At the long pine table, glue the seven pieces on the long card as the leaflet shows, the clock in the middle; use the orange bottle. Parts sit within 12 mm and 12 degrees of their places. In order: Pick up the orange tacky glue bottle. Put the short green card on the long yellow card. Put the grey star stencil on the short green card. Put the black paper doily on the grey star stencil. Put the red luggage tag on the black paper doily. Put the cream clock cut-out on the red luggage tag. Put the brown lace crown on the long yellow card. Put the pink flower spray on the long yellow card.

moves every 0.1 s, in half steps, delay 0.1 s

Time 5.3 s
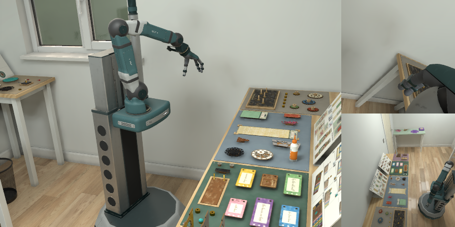C522 R522647769499600500581500558096t515488623i521606624m504606625e433569699

hold
R500498500
R500490500e500490500
R500480500e500480500
R500470500e500470500
R500464500e500464500
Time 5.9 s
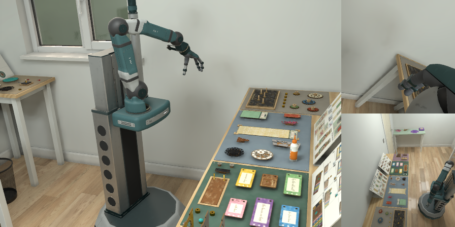C522 R522644769499600500581500558096t515488623i521606624m504606625e433565699

R500456500e499460498
R500448500e497458497
R500448500e497458497
R500454500e499458498
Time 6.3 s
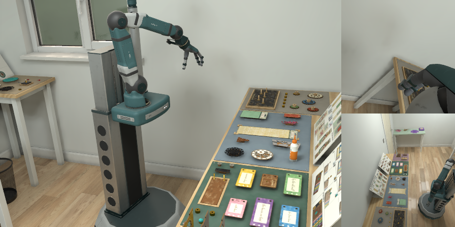C522 R522634769500600500581500558096t515488623i521606624m504606625e432557699

R500460500e500458500
R500462500e500458500
R499460498e500458500
R499456498e500458500
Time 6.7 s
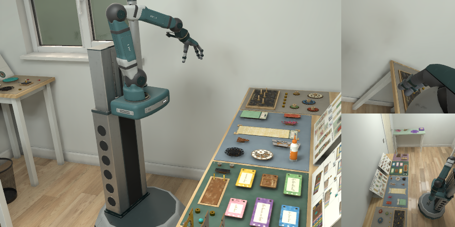C522 R522626769499600500581500558096t515488623i521606624m504606625e432548699

R500458500e500456500
R500456500e500456500
R500458500e500456500
R500456500e500456500
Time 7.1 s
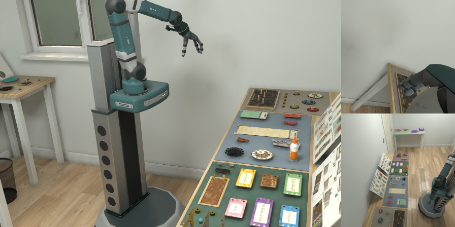C522 R522617769499600500581500558096t515488623i521606624m504606625e432539699

R500456500e500456500
R500458500e500456500
R500458500e500456500
R500456500e500456500
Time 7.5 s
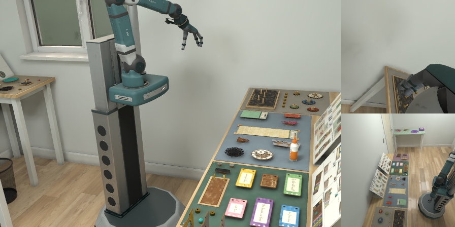C522 R522608769499600500581500558096t515488623i521606624m504606625e432530699

R500456500e500456500
R500458500e500456500
R500456500e500458500
R500456500e500458500
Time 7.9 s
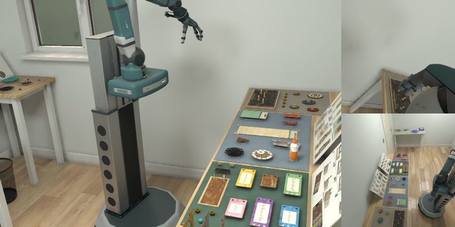C522 R522598769499600500581500558096t515488623i521606624m504606625e432520699

R500458500e500458500
R500460500e500458500
R500460500e500458500
R499462498e500458500
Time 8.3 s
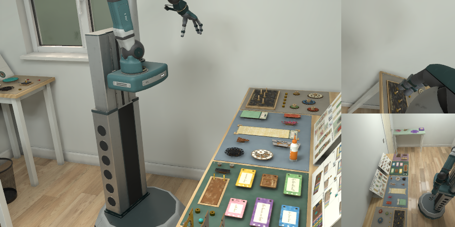C522 R522590770499600500581500558096t515488623i521606624m504606625e432512699

R499468498e501456502
R500476500e503464503
R500486500e501480502
R500494500
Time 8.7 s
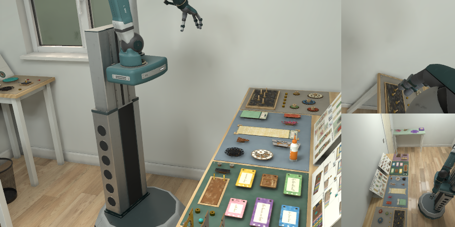C522 R522584769499600500581500558096t515488623i521606624m504606625e433504699

hold
hold
hold
B503500497
B514500486
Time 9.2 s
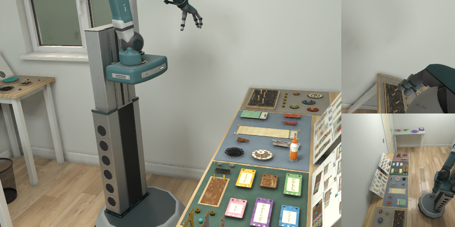C522 R522583769499600500581500558096t515488623i521606624m504606625e433505699

B529499470
R508500494 B543498457
B549498452
B546498456
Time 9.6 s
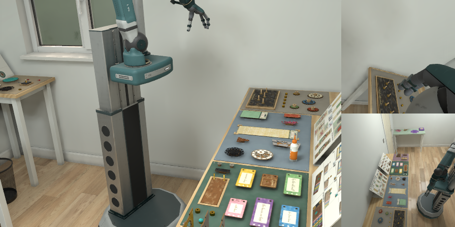C522 R538583753500600500586500550096t515488623i521606624m504606625e444505690

B535499465
B518500482
hold
hold
